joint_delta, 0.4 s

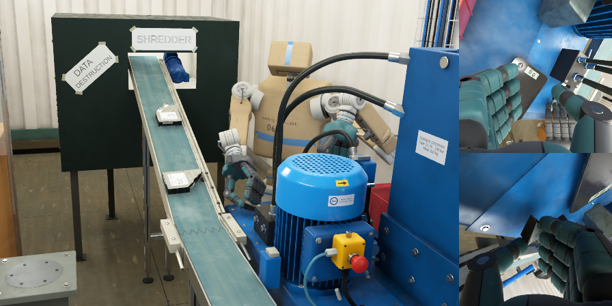R joints 59 -8 79 20 -76 -72, 754 125 63, 53 57 -62, -29 82 50, 19, tips 0 -27 180, 43 17 184, 14 17 184, -14 17 184, -43 17 184. L joints 51 61 104 -113 106 14, 633 373 188, 46 -12 -88, 84 -24 48, 56, tips 0 43 180, 43 -39 184, 14 -39 184, -14 -39 184, -43 -39 184. Torso joints 245. Camera 2260 835 742, -85 -44 -29, -47 88 3

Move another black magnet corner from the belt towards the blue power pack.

R487503491518527468485t500510497i500496498m500495499r500495498l500495498 L503476502489491599501t500501500i500500500m500500500r500500500l500500500
